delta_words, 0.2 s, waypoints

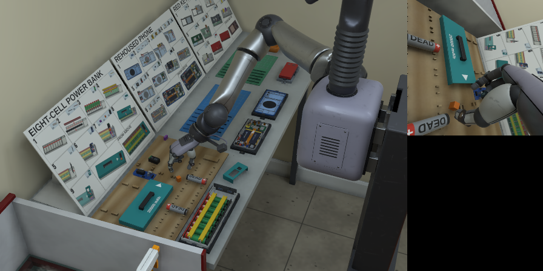R -82 1003 1148, -9 99 5, -95 -8 -30, 26, tips 13 13 105, 13 66 106, 5 37 62, -9 34 55. Base. Camera 1065, -1 61 79, 100 1 0

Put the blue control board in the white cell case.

R left 72 away 24 tipnear 2 cw 26 tipright 3 close 16t502519496i502481496m500500499r500500499
